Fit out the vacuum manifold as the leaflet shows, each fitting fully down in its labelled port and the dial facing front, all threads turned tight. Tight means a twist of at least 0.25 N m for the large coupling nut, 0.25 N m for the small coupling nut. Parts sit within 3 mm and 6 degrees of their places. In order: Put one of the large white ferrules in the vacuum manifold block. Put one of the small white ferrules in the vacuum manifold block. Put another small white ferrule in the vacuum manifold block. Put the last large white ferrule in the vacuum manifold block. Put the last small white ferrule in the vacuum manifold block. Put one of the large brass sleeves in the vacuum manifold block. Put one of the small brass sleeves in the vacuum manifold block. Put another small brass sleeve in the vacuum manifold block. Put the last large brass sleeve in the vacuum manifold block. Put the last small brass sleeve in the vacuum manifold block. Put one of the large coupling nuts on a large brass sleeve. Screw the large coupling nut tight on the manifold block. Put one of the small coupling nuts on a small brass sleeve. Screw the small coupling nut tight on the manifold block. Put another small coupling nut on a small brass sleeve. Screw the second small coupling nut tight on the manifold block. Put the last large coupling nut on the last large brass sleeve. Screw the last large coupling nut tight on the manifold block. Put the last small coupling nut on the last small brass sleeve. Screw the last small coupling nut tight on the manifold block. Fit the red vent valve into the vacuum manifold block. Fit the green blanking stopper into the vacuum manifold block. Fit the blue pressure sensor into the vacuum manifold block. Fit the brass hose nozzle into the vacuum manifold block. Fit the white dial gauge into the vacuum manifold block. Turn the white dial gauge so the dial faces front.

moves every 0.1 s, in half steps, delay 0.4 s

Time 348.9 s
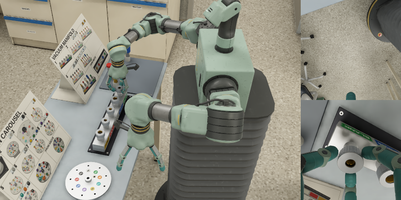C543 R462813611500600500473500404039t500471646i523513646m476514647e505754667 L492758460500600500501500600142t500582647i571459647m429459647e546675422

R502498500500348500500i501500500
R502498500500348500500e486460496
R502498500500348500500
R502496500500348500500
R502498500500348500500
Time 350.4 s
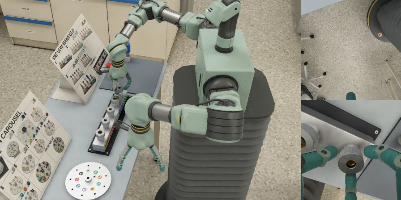C543 R462813611500600500520500598043t500470646i526515647m475515647e500733668 L492758460500600500501500600142t500582647i571459647m429459647e546675422

R502498500500348500500t500504500i496498500m504498500
R502498500500348500500
R502496502500356500500t500504500i496498500m504497500
R502496502500394500500t500504500i496498500m504497500
R502496500500448500500t500504500i496498500m501500500
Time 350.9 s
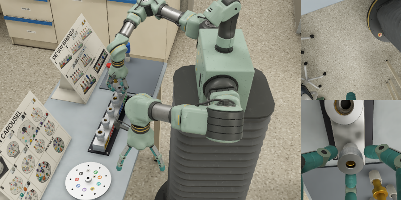C543 R462813611500600500426500567043t500470646i526515647m475515647e498727666 L492758460500600500501500600142t500582647i571459647m429459647e546675422

R502498500500522500500t500507497i491495496m510495495
R502498500500584500500t500515493i481489489m520489489e498510498
R502498500500624500500t500518491i478487486m525486486
R502496500500642500500t500512495i485491492m516491492
R502496500500650500500m517490492
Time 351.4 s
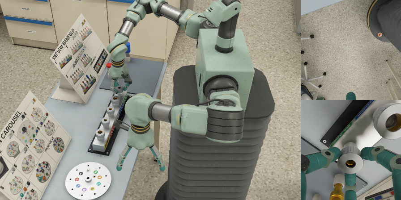C543 R462813611500600500400500501033t500475647i521512647m478512647e497723665 L492758460500600500501500600142t500582647i571459647m429459647e546675422

R502496500500652500500t500512495i484491492
R502496500500652500500
R502496500500654502500t500515493i481490490m520488489
R502496500500654502500t500516492i479488488m522487487
R502496498500654502500t500518491i477487486m524485485
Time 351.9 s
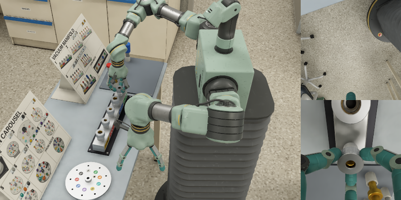C543 R462813611500600500434500575030t500476646i520511646m480512646e498726666 L492758460500600500501500600142t500582647i571459647m429459647e547676422

R502496498500652500500
R502496498500652500500t500518491i476486486m524485485
R502496500500652500500
R502496498500654500500t500518491m525484485
R502496498500654500500i476486485
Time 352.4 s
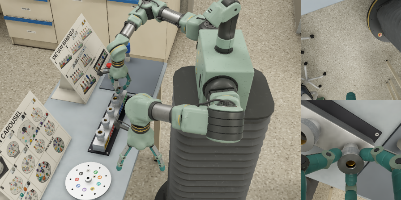C543 R462813611500600500521500598030t500477645i520511646m480512646e499732668 L492758460500600500501500600142t500582647i571459647m429459647e547676422

R502496498500654502500
R502496500500652502500
R502496498500652502500
R502496498500652500500
R500496498500654500500
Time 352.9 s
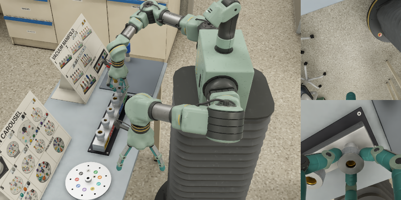C543 R462813611500600500595500531030t500477645i520511646m480512646e501739668 L492758460500600500501500600142t500582647i571459647m429459647e547676422

R500496500500654500500
R500496500500654500500
R502496500500654500500
R502496500500652500500
R502496500500652500500t500520491i474487485m524484485e507532493
